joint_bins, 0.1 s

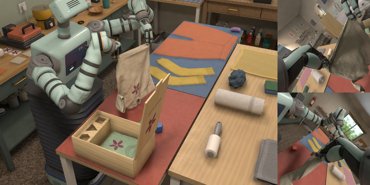R joints 79 42 -10 104 146 -117 31, 418 -78 344, -3 26 -96, 2 96 26, 0, tips 12 33 105, 19 39 105, 3 38 106. L joints 87 62 -28 116 114 -104 69, 477 116 345, 18 -13 -98, -80 56 -22, 0, tips 12 -33 105, 18 -44 106, 3 -41 104. Torso joints 220. Base. Camera 1076 -1083 1004, -39 71 -58, 89 46 -3

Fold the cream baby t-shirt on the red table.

127 129 129 128 131 126 125 1 128 128 128 128 128 128 128 128 128 130 129 127 134 128 125 137 0 128 128 128 128 128 128 128 128 128 127 128 128 128
